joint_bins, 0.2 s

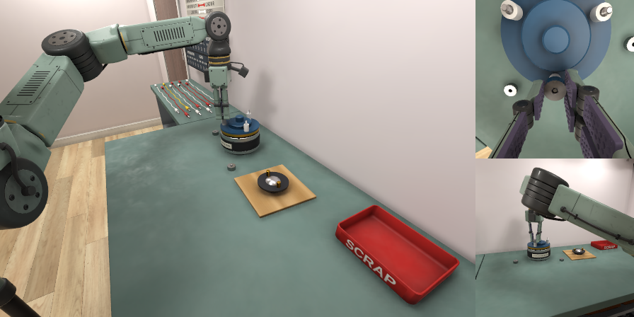R joints -52 114 89 81 67 95 21, 782 85 128, 0 0 -100, -77 -63 0, 23. Torso joints 584. Base. Camera 319 -465 403, 58 61 -54, 71 -70 -4

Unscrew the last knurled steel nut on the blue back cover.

128 124 124 129 133 131 41 38 129 128 128 128
